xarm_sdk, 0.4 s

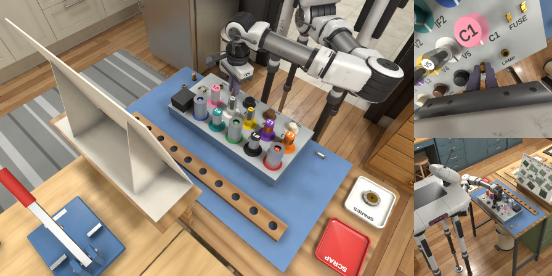R 566 -71 947, 0 0 -100, -34 -94 0, 13. Base. Camera 1123 299 1572, -45 -39 -80, -66 75 0
arm.set_servo_cartesian([565.8, -71.5, 946.6, -179.9, 0.0, -19.8])
arm.set_gripper_position(98)
base.move(0.0, 0.0, 0.0)

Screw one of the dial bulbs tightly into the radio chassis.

arm.set_servo_cartesian([565.4, -72.2, 946.8, -180.0, 0.2, -36.8])
arm.set_gripper_position(68)
base.move(-0.2, -0.2, 0.0)
